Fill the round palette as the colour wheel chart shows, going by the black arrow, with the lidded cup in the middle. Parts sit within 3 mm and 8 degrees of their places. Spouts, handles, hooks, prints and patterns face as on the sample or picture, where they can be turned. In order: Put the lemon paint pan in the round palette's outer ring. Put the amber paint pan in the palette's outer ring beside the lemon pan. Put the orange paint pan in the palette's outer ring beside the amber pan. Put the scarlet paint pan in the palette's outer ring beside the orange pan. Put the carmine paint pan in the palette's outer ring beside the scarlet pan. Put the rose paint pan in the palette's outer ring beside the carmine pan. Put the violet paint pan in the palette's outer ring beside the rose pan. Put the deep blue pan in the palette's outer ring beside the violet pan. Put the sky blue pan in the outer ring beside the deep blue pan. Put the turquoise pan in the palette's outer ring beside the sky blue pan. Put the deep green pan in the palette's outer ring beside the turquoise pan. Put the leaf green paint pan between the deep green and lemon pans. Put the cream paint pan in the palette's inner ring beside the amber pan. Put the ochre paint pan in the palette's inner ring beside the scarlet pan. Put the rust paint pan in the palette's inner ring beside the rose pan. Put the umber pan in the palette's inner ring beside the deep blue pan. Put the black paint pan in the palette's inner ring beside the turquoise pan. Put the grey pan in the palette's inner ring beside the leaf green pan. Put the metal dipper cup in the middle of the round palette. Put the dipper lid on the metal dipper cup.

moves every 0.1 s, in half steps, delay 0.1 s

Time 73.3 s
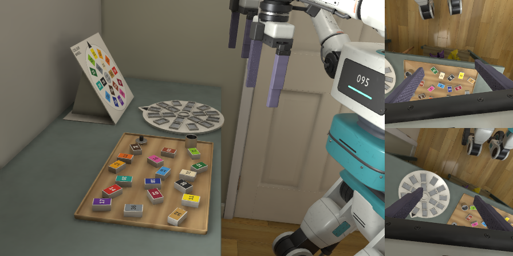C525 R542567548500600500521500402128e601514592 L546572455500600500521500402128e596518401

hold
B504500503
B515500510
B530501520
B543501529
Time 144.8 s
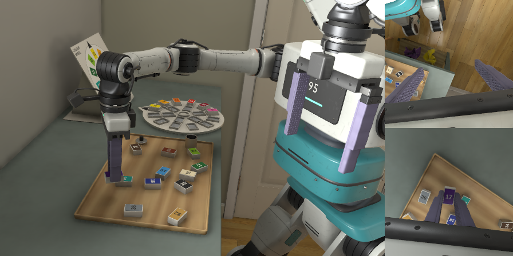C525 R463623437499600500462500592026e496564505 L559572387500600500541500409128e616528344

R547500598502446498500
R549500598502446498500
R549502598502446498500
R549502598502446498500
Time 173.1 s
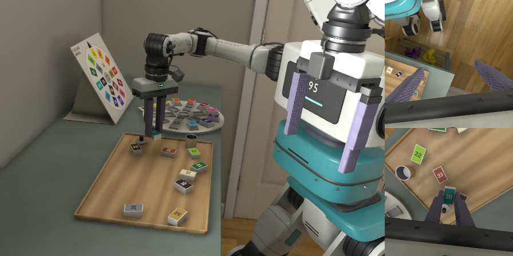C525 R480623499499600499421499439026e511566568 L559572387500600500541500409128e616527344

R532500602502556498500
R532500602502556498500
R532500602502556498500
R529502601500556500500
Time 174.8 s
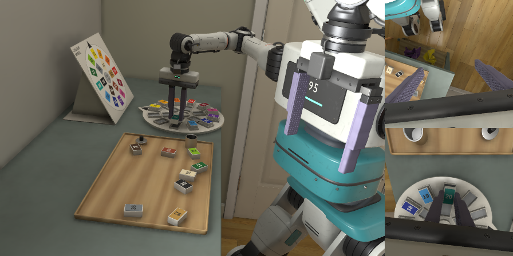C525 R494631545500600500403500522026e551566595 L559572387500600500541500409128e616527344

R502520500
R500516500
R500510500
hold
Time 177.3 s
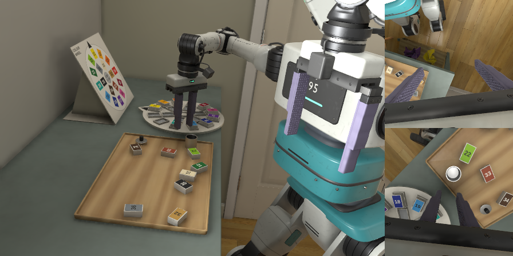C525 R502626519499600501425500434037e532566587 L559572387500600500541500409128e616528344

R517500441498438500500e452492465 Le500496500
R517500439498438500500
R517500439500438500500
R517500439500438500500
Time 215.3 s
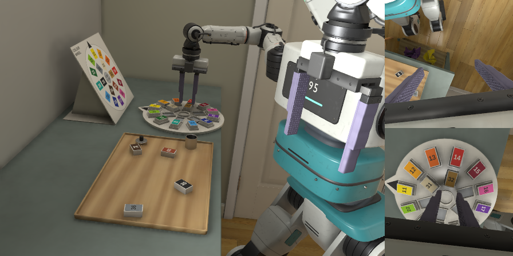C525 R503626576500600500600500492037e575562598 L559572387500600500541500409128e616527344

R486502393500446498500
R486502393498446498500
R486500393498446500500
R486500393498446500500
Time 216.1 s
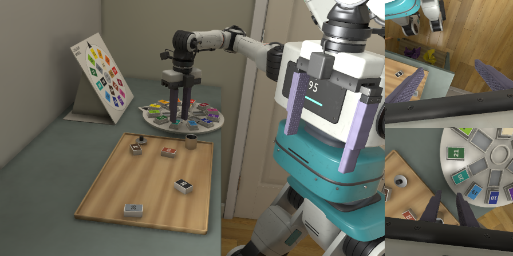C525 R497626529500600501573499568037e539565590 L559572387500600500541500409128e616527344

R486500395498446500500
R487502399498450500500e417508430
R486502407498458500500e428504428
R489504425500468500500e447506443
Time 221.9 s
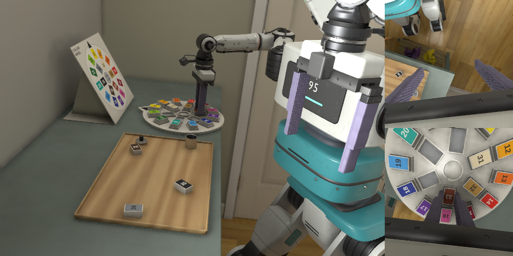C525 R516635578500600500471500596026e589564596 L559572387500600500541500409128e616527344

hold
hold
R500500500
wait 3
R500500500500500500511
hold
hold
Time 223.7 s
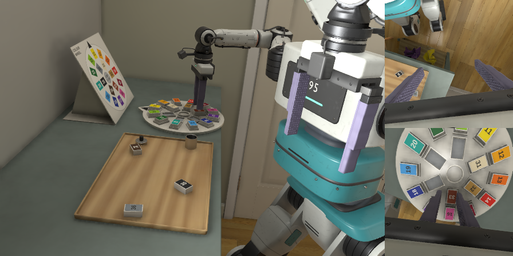C525 R513627573499600500477500597037e586563597 L559572387500600500541500409128e616527344

R446494411500546498500e402506507
R446498407500550500500e394504498
R445500405500550500500e389508488
R443500405498552500500
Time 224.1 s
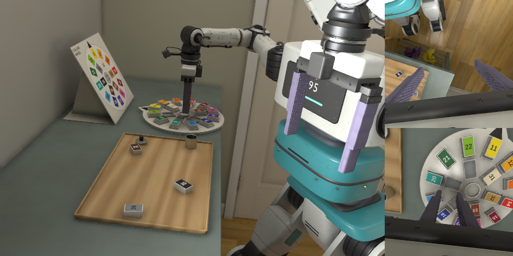C525 R501625553500600501510499600037e564564598 L559572387500600500541500409128e616527344

R443500405498552502500
R445500405500550502500
R445500405500550500500
R443500405498552500500
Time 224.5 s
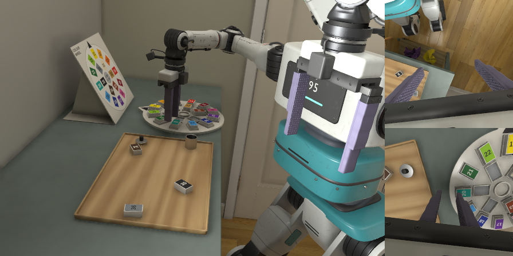C525 R489626532500600501546499589037e539566591 L559572387500600500541500409128e616527344

R444500407498552502500
R446500407500550502500
R445500405500550502500
R448502411498546502500e434498427
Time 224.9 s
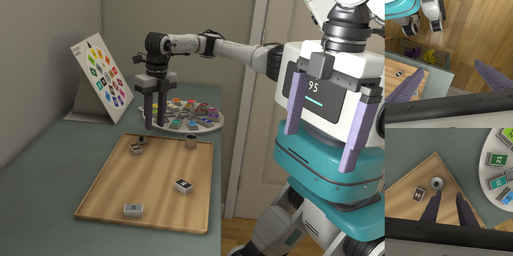C525 R477626511500600500576499565037e518568576 L559572387500600500541500409128e616527344

R454504422498538500500e447500429
R465506441500526500500e461502443
R476512461500516502500
R487508480
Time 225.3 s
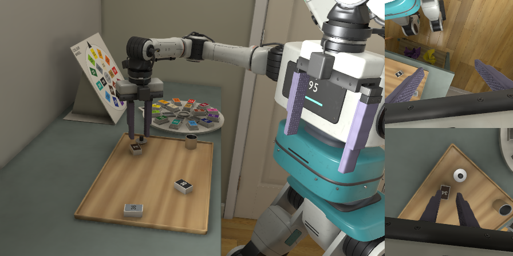C525 R468627496501600501590499543037e506569561 L559572387500600500541500409128e616527344

R495502495498502502500
R500500500
hold
R500502500
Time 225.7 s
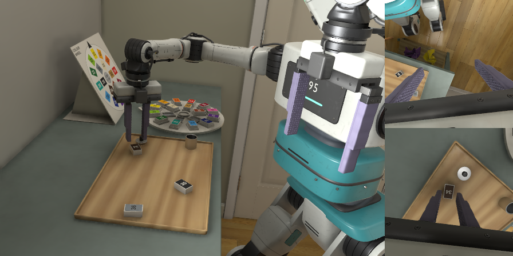C525 R467627494500600500591500541037e505569559 L559572387500600500541500409128e616527344

R500520500
R500540500
R500542500
R498532500500498500500
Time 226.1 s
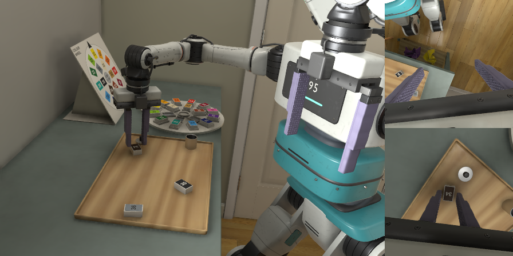C525 R467633494500600500591500541037e505571559 L559572387500600500541500409128e616527344

R500518500
hold
hold
R500500500500500500485
hold
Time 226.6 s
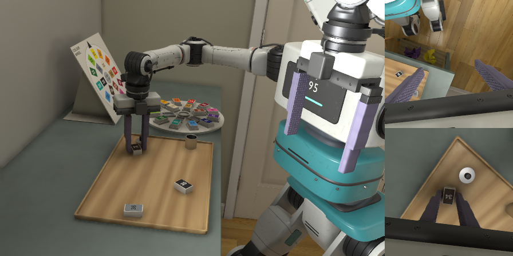C525 R466636494500600500591500542037e505572559 L559572387500600500541500409128e616527344

hold
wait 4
R500498500500500500496
hold
hold
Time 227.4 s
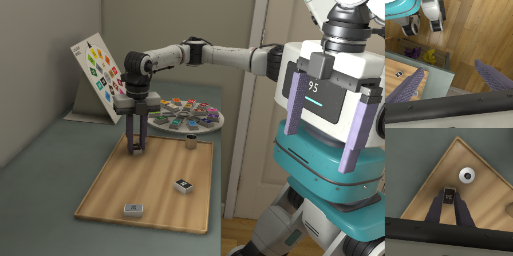C525 R466636494500600500591500542026e505572559 L559572387500600500541500409128e616527344

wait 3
R500478500
R500454502
R511442519500498500500
R526448539500494500500
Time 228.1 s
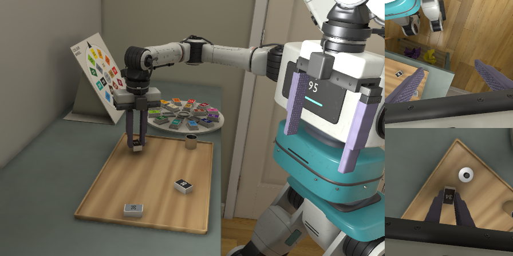C525 R466631495500600500591500542026e505571559 L559572387500600500541500409128e616527344

R541466560500490498500
R552484577500488498500
R555496583500486498500
R555498585502486500500
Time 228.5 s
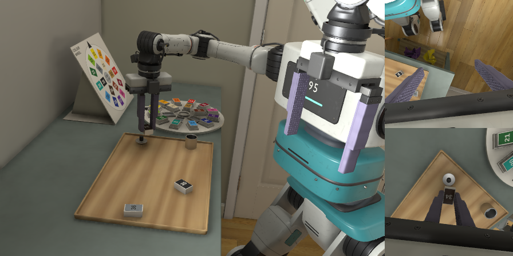C525 R475623507499600500588501548026e513568571 L559572387500600500541500409128e616527344

R557500584502486498500
R557502582500486498500
R555500583500486498500
R555500583502486500500
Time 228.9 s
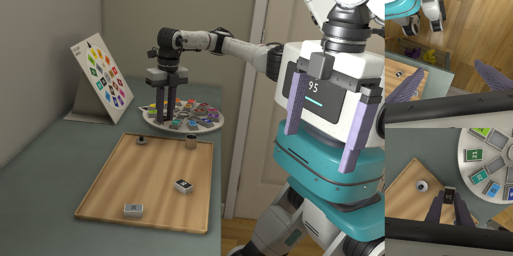C525 R487623525499600499582501557026e531567586 L559572387500600500541500409128e616527344

R557500584502488500500
R557500584500488498500e604494535
R555500583500486498500
R553504581502486500500
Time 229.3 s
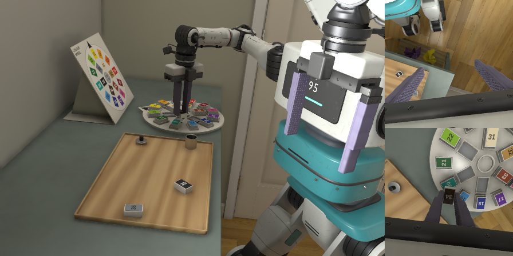C525 R500623544500600499576501565026e554564596 L559572387500600500541500409128e616527344

R550512575502488500500
R544518564502490500500
R529524542e552504498
R513528522500498498500e524502498
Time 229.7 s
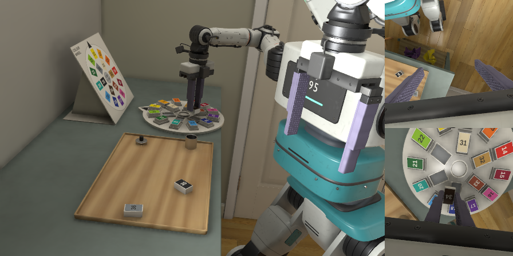C525 R510626560499600500569501572026e576563598 L559572387500600500541500409128e616527344

R503518508500498498500e508502501
Re500498500
hold
hold
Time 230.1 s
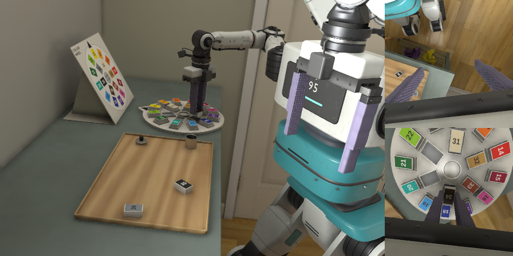C525 R512629563500600500568500573026e579563598 L559572387500600500541500409128e616527344

R500510498
R500522498
R500524498
R498518500500500502500
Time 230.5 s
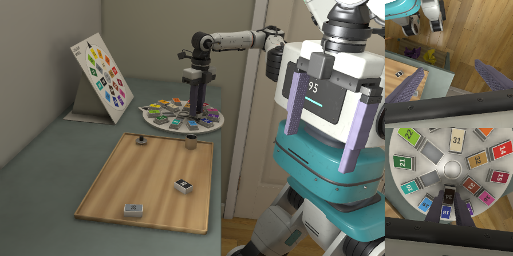C525 R512632563500600500568500573026e578563598 L559572387500600500541500409128e616527344

R500514500
R500510500
hold
hold
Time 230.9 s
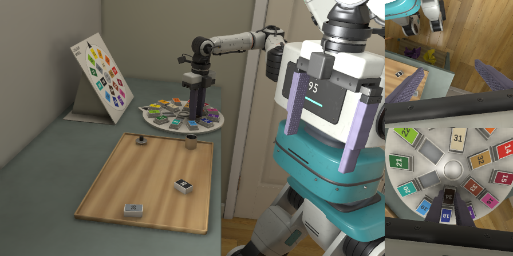C525 R512635563500600500568500573026e579563598 L559572387500600500541500409128e616527344

R500502500500500500511
hold
hold
hold
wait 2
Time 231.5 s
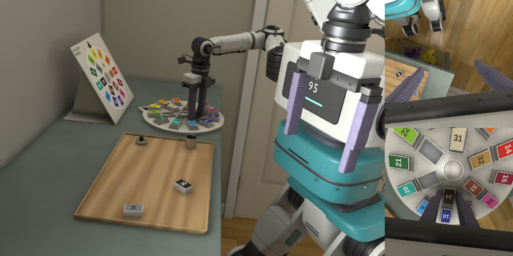C525 R512635563500600500568500573037e579563598 L559572387500600500541500409128e616527344

R500496500
R499476496
R498456488e492510501
R496456460
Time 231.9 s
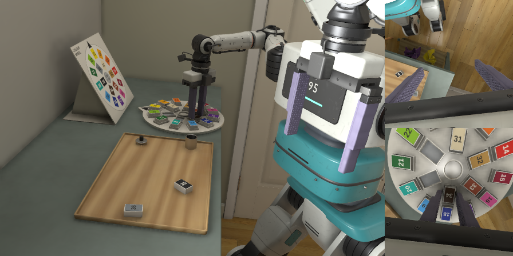C525 R512632562500600500568500573037e579562598 L559572387500600500541500409128e616527344

R496468432
R494484410
R493494400
R495500398
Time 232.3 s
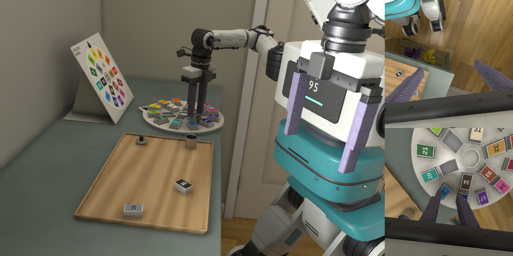C525 R511626546499600500568500573037e568564598 L559572387500600500541500409128e616527344

R492500396
R492500396
R492500396
R495500398
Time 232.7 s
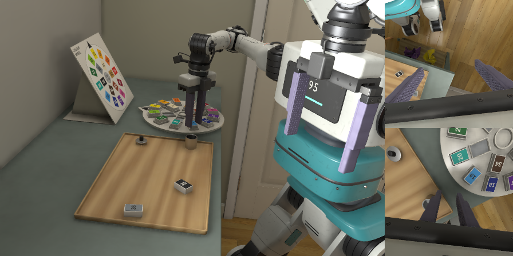C525 R509626523500600501568500573037e543565593 L559572387500600500541500409128e616527344

R493500398
R492500396e397508420
R494500396e408504413
R492500396e417500405
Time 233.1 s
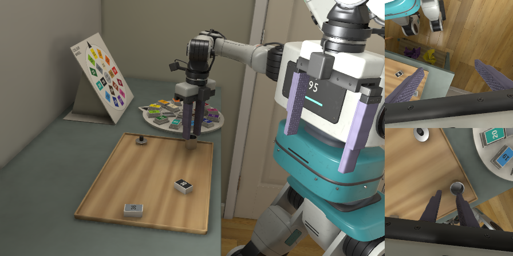C525 R508626501500600501568500573037e519568577 L559572387500600500541500409128e616527344

R492500396e431504401
R492498396e440504398
R494500396
R495502398
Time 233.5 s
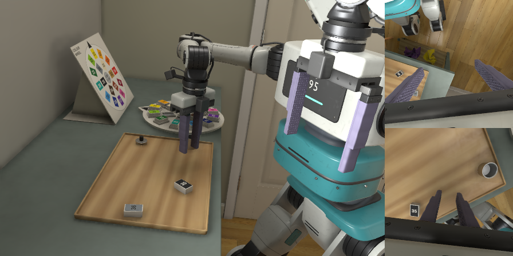C525 R506626478500600501568499573037e502568554 L559572387500600500541500409128e616526344

R493500400
R494502406
R493504416
R495508438
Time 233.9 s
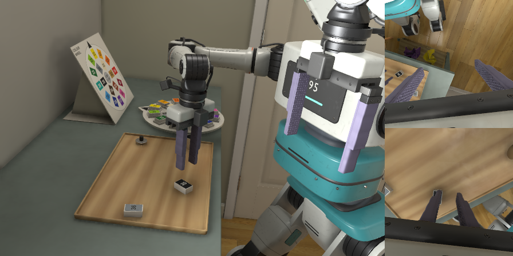C525 R505626456500600501568499573037e495569532 L559572387500600500541500409128e616527344

R496510462
R499508482
hold
hold
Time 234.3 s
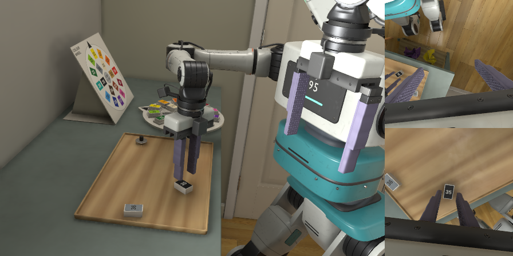C525 R505628449500600500568500573037e495569522 L559572387500600500541500409128e616527344

hold
R498524500
R498544500
R500542500
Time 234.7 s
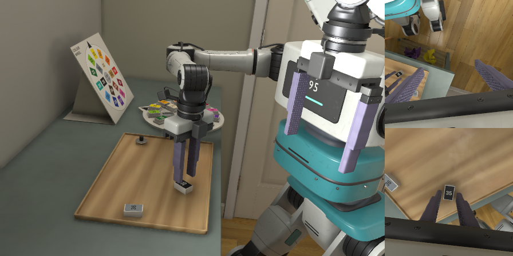C525 R505631449500600500568500573037e495570523 L559572387500600500541500409128e616527344

R500528500
R500514500
R500504500
hold
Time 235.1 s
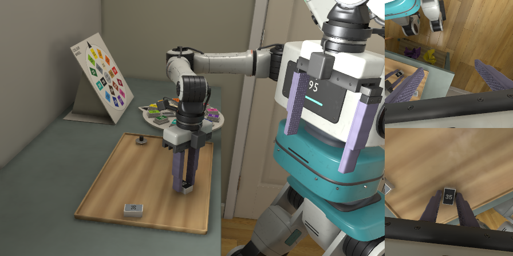C525 R504636449500600500568500573037e495574523 L559572387500600500541500409128e616527344

R500500500500498500485
hold
hold
hold
hold
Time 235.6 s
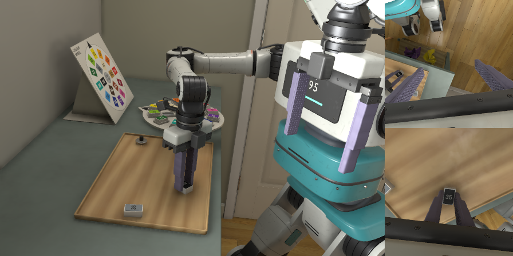C525 R504636449500600500568500574026e495574523 L559572387500600500541500409128e616527344

R500500500500500500496
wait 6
R500474500
R501450504500498500500
R500442524500486500500
R498448551500472498500
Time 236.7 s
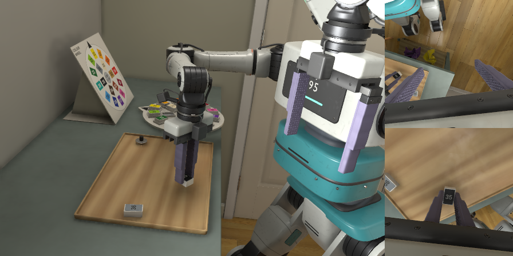C525 R505629450500600500566500575026e495571523 L559572387500600500541500409128e616527344

R494466578500456498500
R494486596500446500500
R493496604502444500500
R493500604502444500500
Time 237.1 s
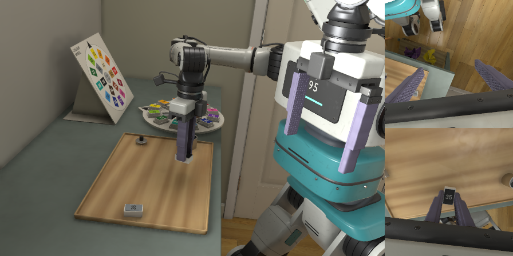C525 R503623468500600499537501593026e497568539 L559572387500600500541500409128e616527344

R493502604502442500500e544492603
R494500606502442500500
R494498606502442500500
R493500604502442500500
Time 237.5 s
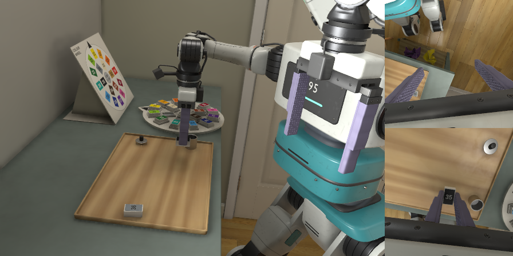C525 R502623491500600499494501600026e507568563 L559572387500600500541500409128e616527344

R493502604502442500500
R493500604502442500500
R493500604502442500500
R491500604500442500500
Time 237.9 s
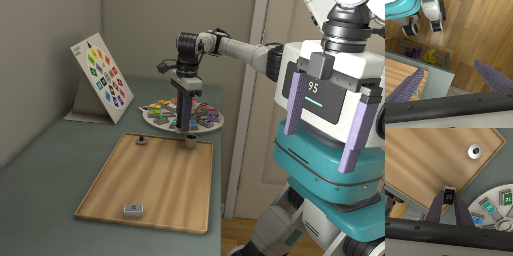C525 R500623514500600500452500588026e524567582 L559572387500600500541500409128e616527344

R492500606500442500500
R494500606502442500500
R493500604502442500500
R493502602502442500500
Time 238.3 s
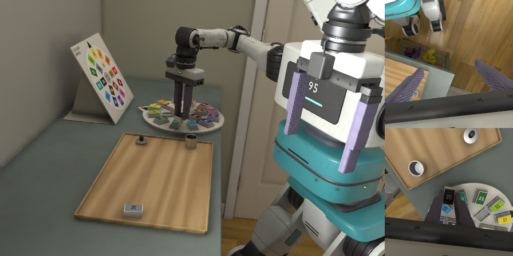C525 R499623537500600500420501559026e545565593 L559572387500600500541500409128e616527344

R494510594502448502500e563500517
R494520580502458502500e548500509
R496526551500470500500
R498528527500482500500
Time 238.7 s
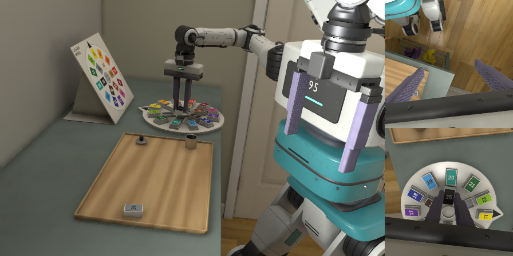C525 R498626556500600500404500528026e560564597 L559572387500600500541500409128e616527344

R500518510
hold
hold
hold
R500512500500498500500
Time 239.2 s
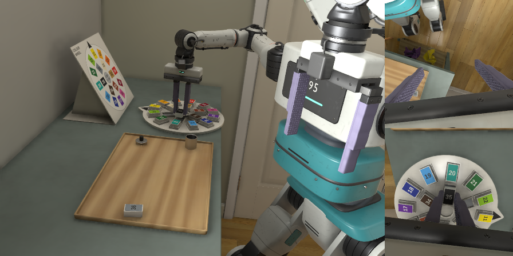C525 R498630558500600500403500523026e562563597 L559572387500600500541500409128e616527344

R498522502
R498522502
R498518500
R500514500
